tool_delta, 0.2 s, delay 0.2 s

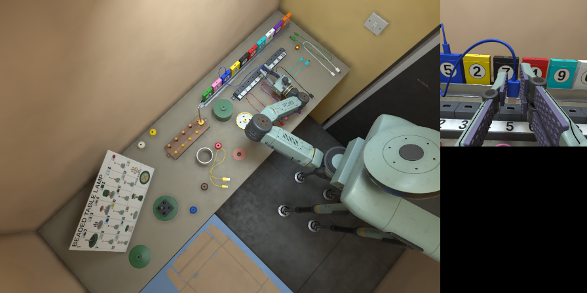R 249 1333 721, -72 1 70, 70 -5 72, 16. Base. Camera 1440, 1 97 23, 100 -1 0

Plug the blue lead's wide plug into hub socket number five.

R481498524500500500491 B500500500
